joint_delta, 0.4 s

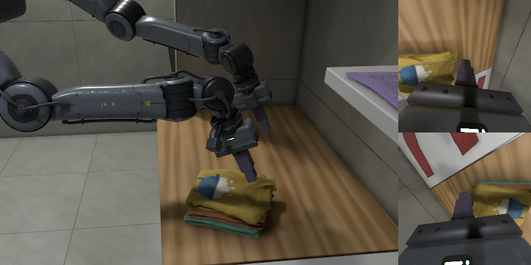R joints 37 2 -18 61 -9 -72 -59, 702 -156 1003, 42 -4 -91, -90 10 -42, 0. L joints 53 -1 -28 36 -26 -57 -47, 742 95 1003, 43 -5 -90, 90 -10 43, 0. Torso joints 601. Base. Camera 672 -911 1484, -10 89 -45, 99 12 0

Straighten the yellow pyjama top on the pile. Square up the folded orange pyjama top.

R499499501504503497496500 L499502499504496498504501 T495 B500500500
